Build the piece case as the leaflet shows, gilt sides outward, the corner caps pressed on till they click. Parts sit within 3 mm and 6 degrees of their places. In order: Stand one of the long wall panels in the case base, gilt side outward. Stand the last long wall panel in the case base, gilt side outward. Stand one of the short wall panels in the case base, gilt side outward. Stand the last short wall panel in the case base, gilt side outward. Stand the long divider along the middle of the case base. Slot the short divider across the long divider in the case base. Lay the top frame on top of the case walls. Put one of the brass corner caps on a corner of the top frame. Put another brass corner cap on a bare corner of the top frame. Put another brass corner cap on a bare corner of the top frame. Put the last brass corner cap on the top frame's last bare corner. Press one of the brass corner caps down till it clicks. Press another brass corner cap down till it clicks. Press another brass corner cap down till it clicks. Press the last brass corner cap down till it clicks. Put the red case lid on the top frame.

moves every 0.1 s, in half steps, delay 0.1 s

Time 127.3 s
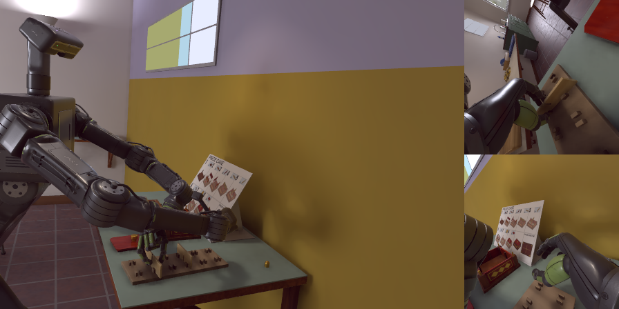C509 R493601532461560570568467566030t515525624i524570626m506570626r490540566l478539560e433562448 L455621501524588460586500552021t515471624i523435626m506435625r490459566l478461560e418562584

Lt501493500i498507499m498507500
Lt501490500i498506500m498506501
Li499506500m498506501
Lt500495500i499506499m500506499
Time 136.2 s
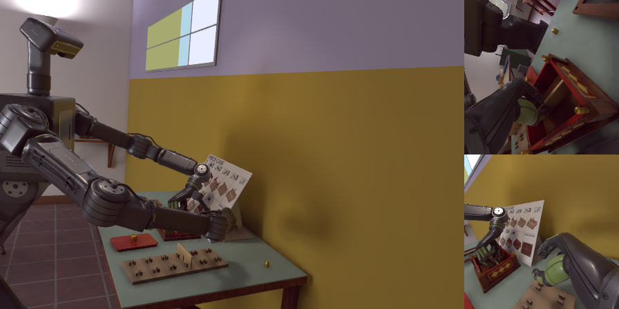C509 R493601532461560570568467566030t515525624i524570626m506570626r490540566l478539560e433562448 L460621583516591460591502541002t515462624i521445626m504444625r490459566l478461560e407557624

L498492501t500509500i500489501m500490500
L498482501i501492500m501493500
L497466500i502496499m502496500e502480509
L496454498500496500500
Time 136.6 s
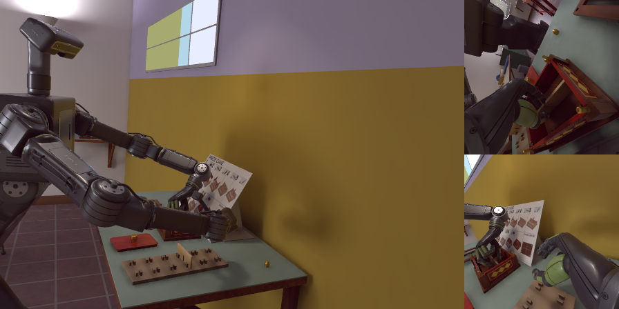C509 R493601532461560570568467566030t515525624i524570626m506570626r490540566l478539560e433562448 L460619583516591461591502541018t515469625i522436626m504436625r490459566l478461560e407556625

L498450494503488500500
L498456488504480502500
L500466482505468503500m501499500
L501478476507460505500
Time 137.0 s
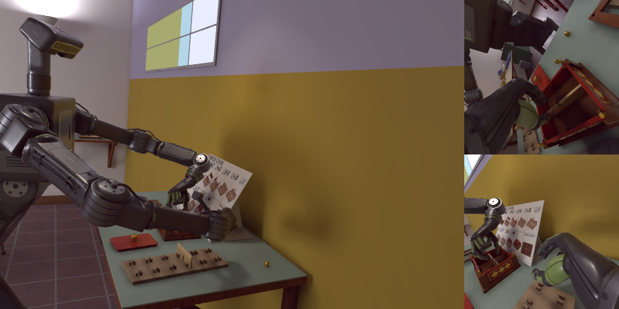C509 R493601532461560570568467566030t515525624i524570626m506570626r490540566l478539560e433562448 L460610582519591464587502549020t515471625i523436625m506436625r490459566l478461560e405552630

L500486472505454506500
L501490470505450506500e483498520
L503492469506450508500e489492515
L503492466506450508500e493492511
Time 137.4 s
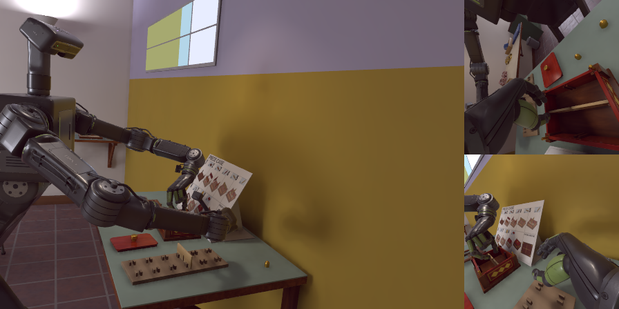C509 R493601532461560570568467566030t515525624i524570626m506570626r490540566l478539560e433562448 L461606576525594476566502575021t515471625i523436625m507435625r490459566l478461560e401551635

L505492462505448509500e495496507
L505494462504448507500e498494504
L506494464502450509500e501490502
L505494465501450510500
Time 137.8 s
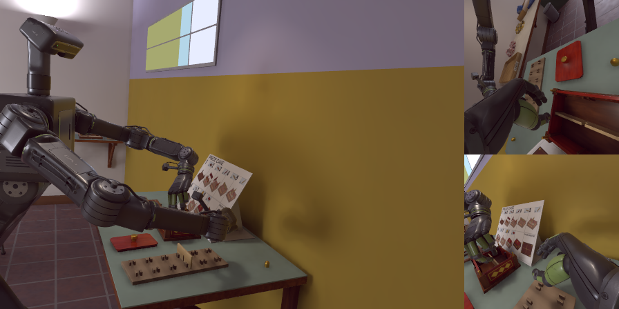C509 R493601532461560570568467566030t515525624i524570626m506570626r490540566l478539560e433562448 L463605569525596490532501595021t515472625i523436625m507435625r490459566l478461560e400549637

L505492462501448510500
L506494461501448510500
L506494461501446510500
L506494461498446510500
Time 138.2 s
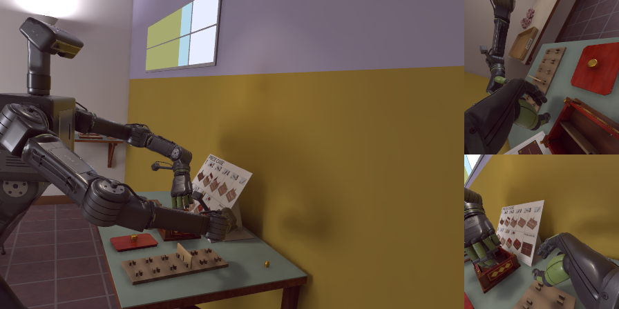C509 R493601532461560570568467566030t515525624i524570626m506570626r490540566l478539560e433562448 L464605561520598500494501600021t515472625i523436625m507435625r490459566l478461560e402547636

L506494461496446511500e523480481
L506496461496446511500e523484478
L508496462495446509500
L508496462494446508500
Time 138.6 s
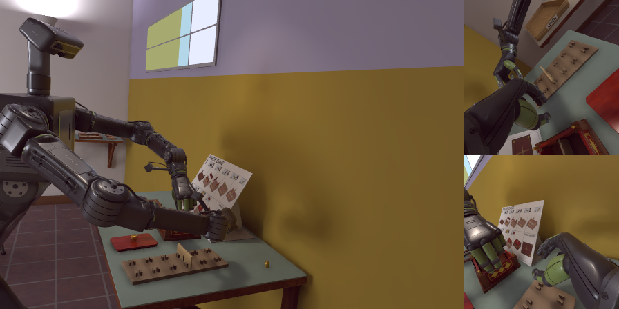C509 R493601532461560570568467566030t515525624i524570626m506570626r490540566l478539560e433562448 L466604553511599504455501589021t515472625i523436625m507435625r490459566l478461560e406543632

L508496462494446508500
L508496462492446506500
L506498464492446506500
L506498466491446505500
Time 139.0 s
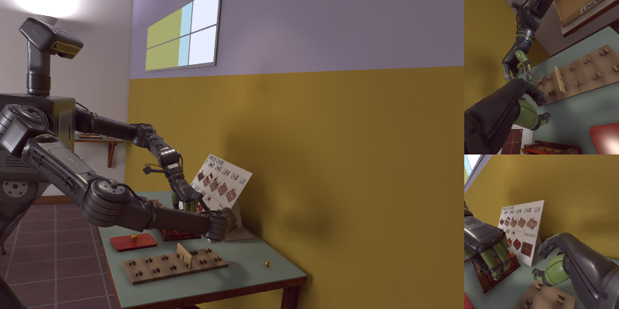C509 R493601532461560570568467566030t515525624i524570626m506570626r490540566l478539560e433562448 L468604544503600502423501564021t515472625i523436625m507435625r490459566l478461560e410546625

L506498466491448505500
L506498466490448503500
L504500468490448503500e517518452
L503500469490448501500
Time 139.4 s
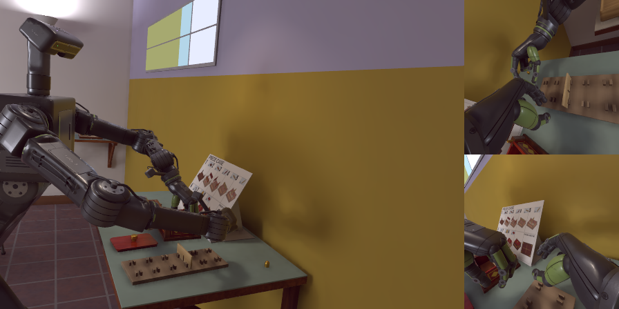C509 R493601532461560570568467566030t515525624i524570626m506570626r490540566l478539560e433562448 L469604536499600496404501529021t515472625i523436625m507435625r490459566l478461560e414551616

L504500471490450501500
L504500471490450501500
L503500472490450498500
L502502475490450498500e508516444
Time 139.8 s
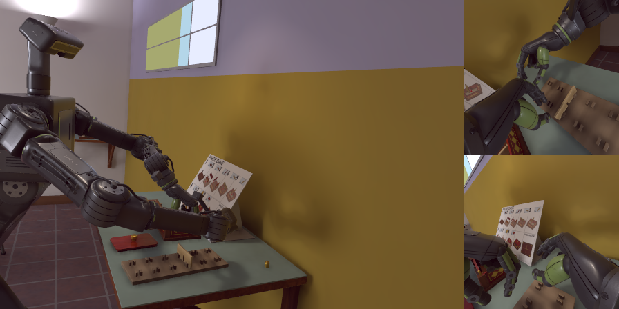C509 R493601532461560570568467566030t515525624i524570626m506570626r490540566l478539560e433562448 L471604529501599488400500491021t515472625i523436625m507435625r490459566l478461560e417556605

L502506477490454498500e506514445
L500510482492458496500
L498516486495468497500
L498520491496480498500
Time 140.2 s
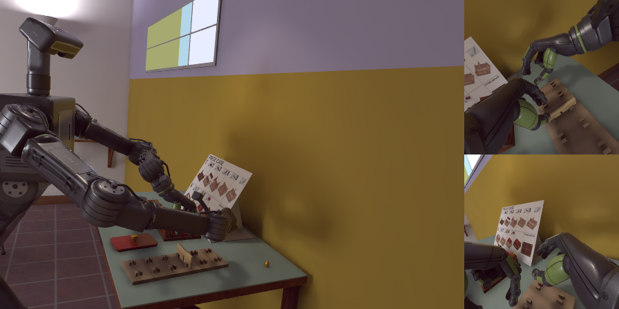C509 R493601532461559570568467566030t515525624i524570626m506570626r490540566l478539560e433562448 L472606523508598483410500457021t515472625i523436625m507435625r490459566l478461560e418560593

L497518497499490498500
L498514501500496500500
hold
hold
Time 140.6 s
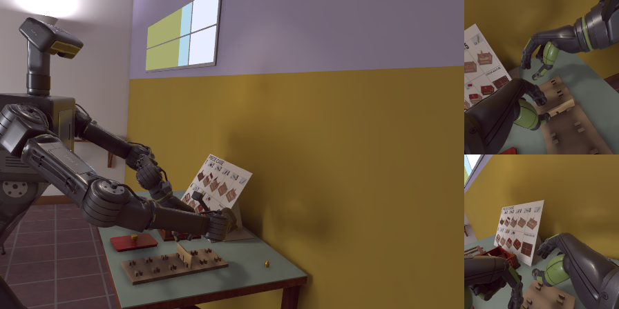C509 R493601532461560570568467566030t515525624i524570626m506570626r490540566l478539560e433562448 L472610522511598482415500448021t515472625i523436625m507435625r490459566l478461560e417563589

hold
L496504501
L496514501
L495526504
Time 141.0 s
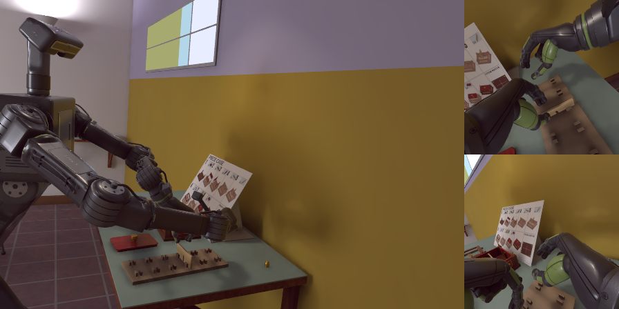C509 R493601532461560570568467566030t515525624i524570626m506570626r490540566l478539560e433562448 L472612522511598482415500448021t515472625i523436625m507435625r490459566l478461560e417563589

L495532504
L495532504
L496528501e496508498
L497520500
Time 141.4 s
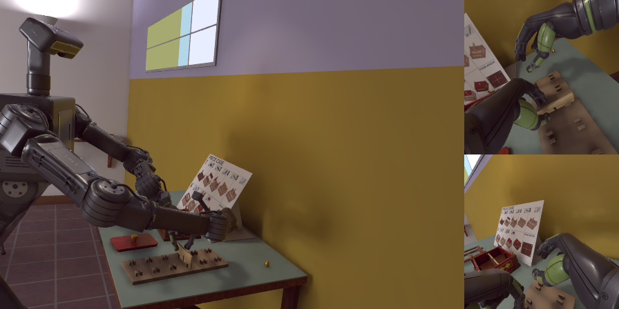C509 R493601532461560570568467566030t515525624i524570626m506570626r490540566l478539560e433562448 L472619522511598482415500448021t515472625i523436625m507435625r490459566l478461560e415567589

L498510501
L498504501
hold
hold
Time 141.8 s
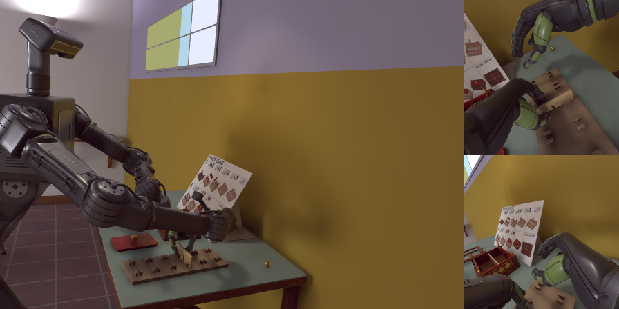C509 R493601532461560570568467566030t515525624i524570626m506570626r490540566l478539560e433562448 L472621522511598482415500448021t515472625i523436625m507435625r490459566l478461560e415567589

hold
hold
hold
L497496503
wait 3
Lt501489500i498506500m497506501
hold
Li499506500m498506501
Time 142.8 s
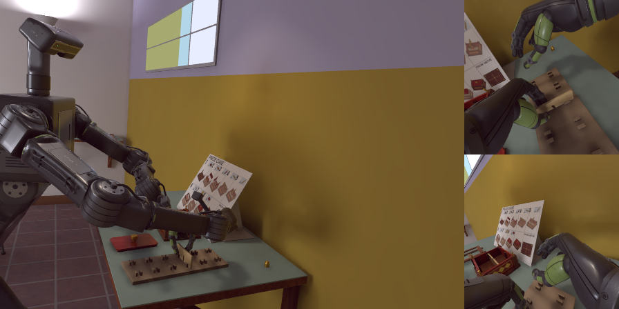C509 R493601532461560570568467566030t515525624i524570626m506570626r490540566l478539560e433562448 L472621522511598482415500448018t515469625i523437625m506436626r490459566l478461560e415567589

Li499506499m500507499
Li499505499m501508498
Li499506499m501509497
Lt500498499i500506499m500509497
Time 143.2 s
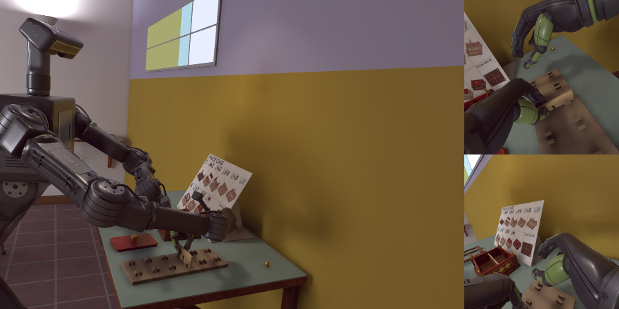C509 R493601532461560570568467566030t515525624i524570626m506570626r490540566l478539560e433562448 L472621522511598482415500448003t516462625i521444625m504444626r490459566l478461560e415567589

Lt499496498i500506499
Lt499493497i500506499m500505497
Lt500490496i500503500m500502498
Lt500487495i500501500m501499498
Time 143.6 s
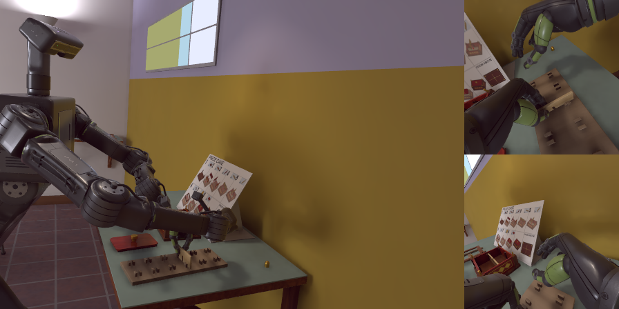C509 R493601532461559570568467566030t515525624i524570626m506570626r490540566l478539560e433562448 L472621522511598482415500448001t515465625i521448625m504448625r490459566l478461560e415567589

hold
hold
L500496503
L500492503
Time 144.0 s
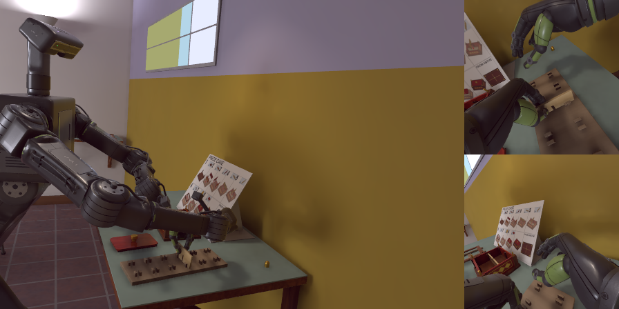C509 R493601532461560570568467566030t515525624i524570626m506570626r490540566l478539560e433562448 L472621522511598482415500448001t515461623i521445626m505445624r490459566l478461560e415567589

L500490503
L498488501
L496476501
L497464503499502498500
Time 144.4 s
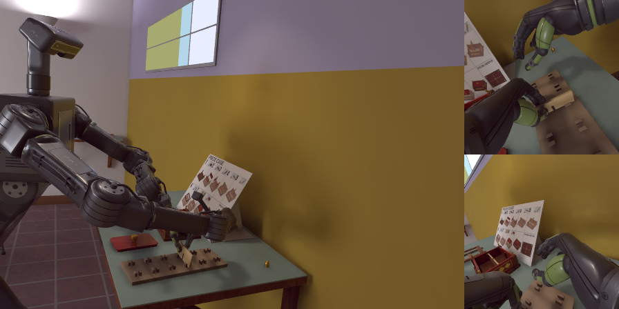C509 R493601532461560570568467566030t515525624i524570626m506570626r490540566l478539560e433562448 L472619523511598482415500448001t515461623i521445626m505445624r490459566l478461560e415567589

L497450505500504500500
L496440511500508500500e513470518
L497438521500518500500e511464541
L494444534500528500500
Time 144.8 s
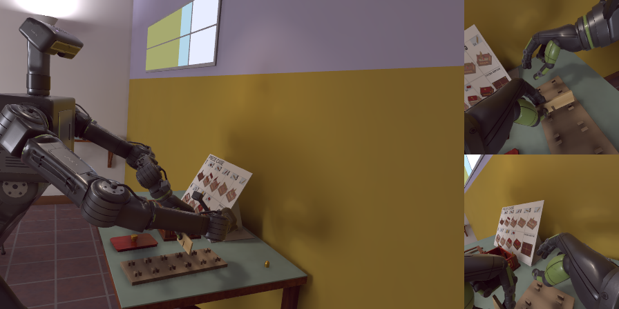C509 R493601532461559570568467566030t515525624i524570626m506570626r490540566l478539560e433562448 L471608524510598482412500452001t515461623i521445626m505444624r490459566l478461560e417563592

L493456548500538500500
L492466559500546500500
L490476566500550500500
L490480569498550501500
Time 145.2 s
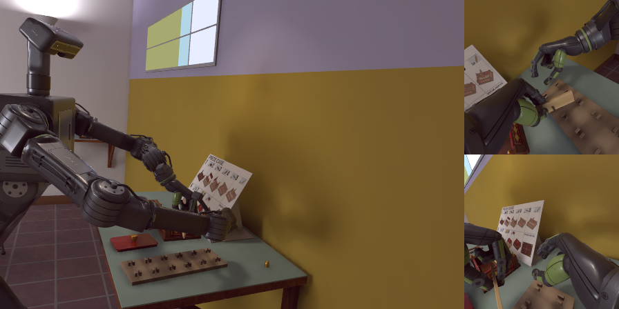C509 R493601532461559570568467566030t515525624i524570626m506570626r490540566l478539560e433562448 L470600535504598480402500481001t515461623i521445626m505444624r490459566l478461560e415557609

L491484573498550501500e459470591
L490488576500550500500e457466583
L489492577500550500500
L489492577500552500500
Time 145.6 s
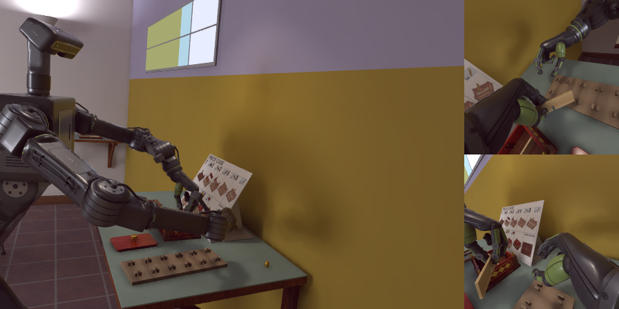C509 R493601532461560570568467566030t515525624i524570626m506570626r490540566l478539560e433562448 L468597551496598480402500519001t515461623i521445626m505444624r490459566l478461560e406550629

L489496577500552500500
L489498577500550500500
L489502574500550500500
L491504570500550500500
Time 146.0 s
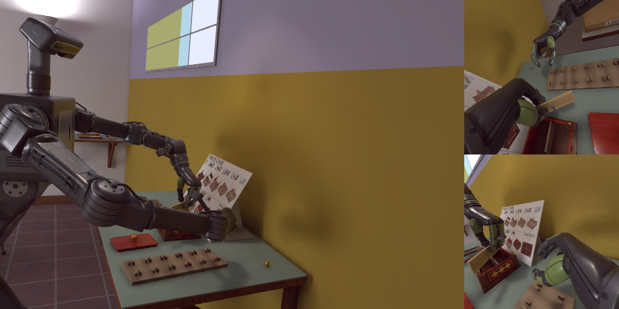C509 R493601532461560570568467566030t515525624i524570626m506570626r490540566l478539560e433562448 L466596568489598482416500554001t515461623i521445626m505444624r490459566l478461560e397546641

L490510566501550502500
L489514561500550500500
L490520553500548500500
L493522545500544500500
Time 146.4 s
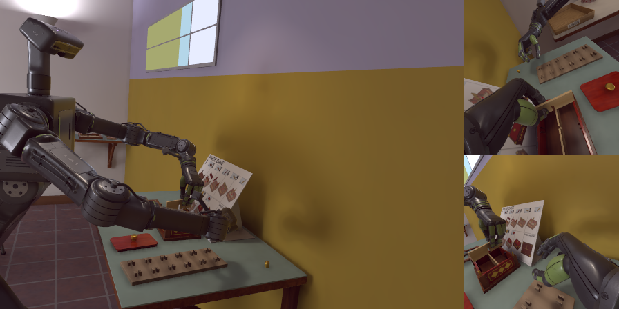C509 R493601532461560570568467566030t515525624i524570626m506570626r490540566l478539560e433562448 L464599581484598487437500578001t515461623i521445626m505444624r490459566l478461560e393547644

L493524532500532500500
L495524519500520500500
L496518508500512500500
L497510503
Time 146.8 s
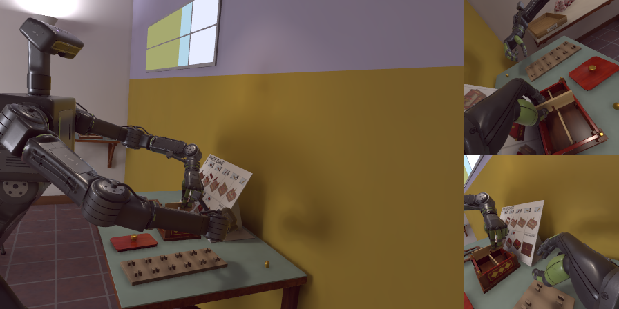C509 R493601533461560570568467566030t515525624i524570626m506570626r490540566l478539560e433562448 L463605589481598491459500591001t515461623i521445626m505444624r490459566l478461560e395550641

L497504500502500499500
hold
hold
hold
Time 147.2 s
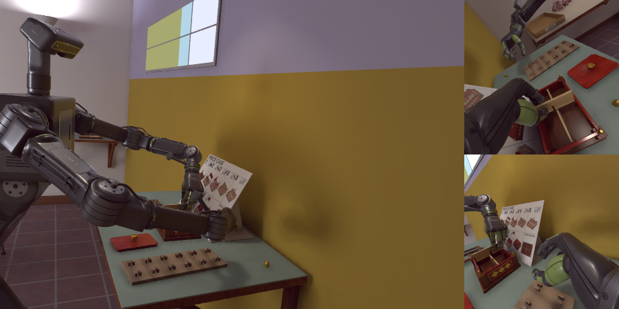C509 R493601532461560570568467566030t515525624i524570626m506570626r490540566l478539560e433562448 L463606589481598492460500592001t515461623i521445626m505444624r490459566l478461560e395551641

hold
hold
L497498497
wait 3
L497494500494500499500
L498494501492498499500
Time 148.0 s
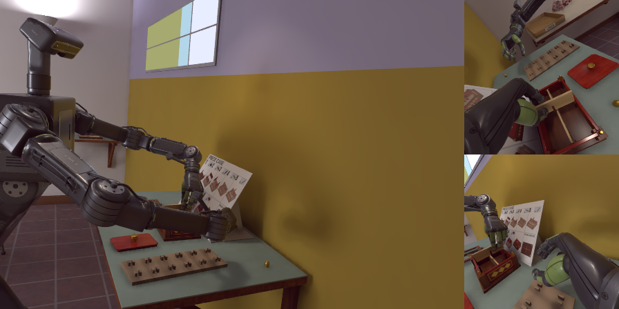C509 R493601532461560570568467566030t515525624i524570626m506570626r490540566l478539560e433562448 L463606589481598492460500592001t515461623i521445626m505444624r490459566l478461560e395551641

L495498504485496497500
L495500504479496497500
L495504504483496498500
L496506501489498499500
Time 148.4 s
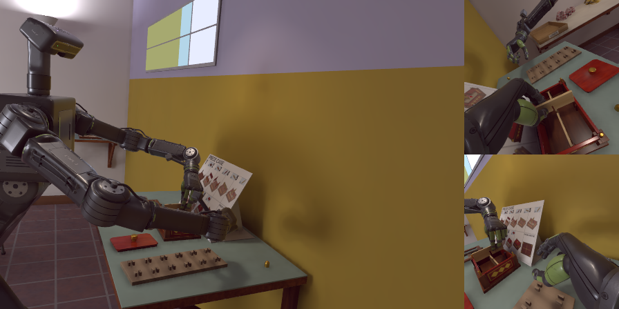C509 R493601532461560570568467566030t515525624i524570626m506570626r490540566l478539560e433562448 L463606589483596480458511590001t515461623i521445626m505444624r490459566l478461560e392554642

hold
L497498500
hold
hold
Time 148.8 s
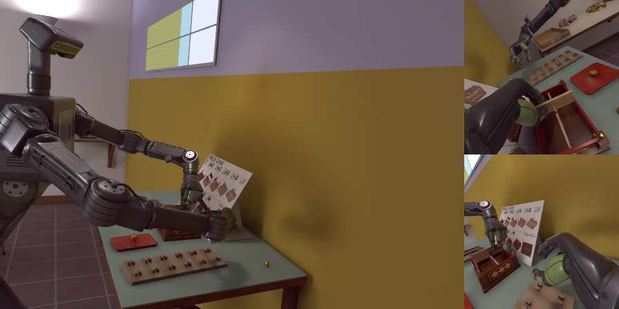C509 R493601532461560570568467566030t515525624i524570626m506570626r490540566l478539560e433562448 L463607589483595475457515589001t515461623i521445626m505444624r490459566l478461560e391556642

L497500500497498505500
L499502498495498509500
L499504498
L498504501500500503500
